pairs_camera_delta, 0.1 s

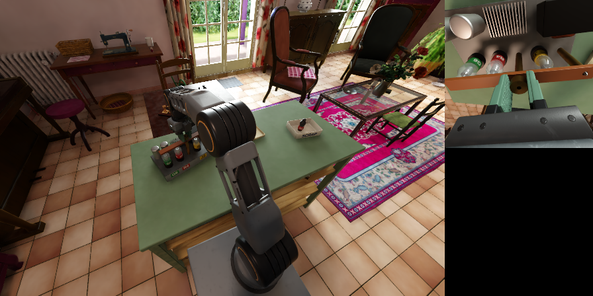R -167 -54 722, 0 68 73, 72 -51 48, 26. Base. Camera 652, 0 -69 -72

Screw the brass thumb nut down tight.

position x=+1 y=+0 z=+0 rotation rx=+0.0 ry=+0.4 rz=+0.4 grip=-10 | base forward=+0 left=+0 turn_left=+0.0
